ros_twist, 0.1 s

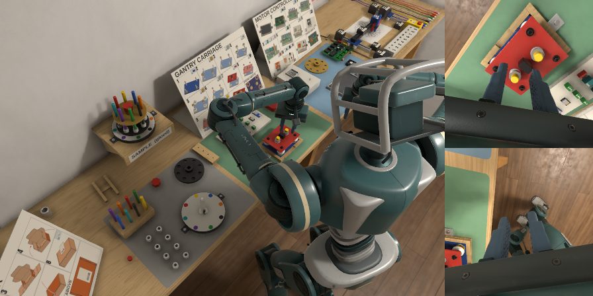R 372 -271 969, 0 0 -100, -65 -76 0, 26. L 416 -18 957, 2 1 -100, 58 81 2, 32. Base. Camera -307 538 1946, 58 -23 -78, -37 -93 0

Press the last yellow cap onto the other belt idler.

right_twist: {linear: {x: 0.000, y: 0.000, z: 0.000}, angular: {x: 0.00, y: 0.00, z: 0.00}}
right_gripper: {position: 0.026}
left_twist: {linear: {x: -0.177, y: 0.118, z: 0.091}, angular: {x: 0.00, y: 0.00, z: 0.00}}
left_gripper: {position: 0.040}
cmd_vel: {linear: {x: 0.000, y: 0.000}, angular: {z: 0.00}}
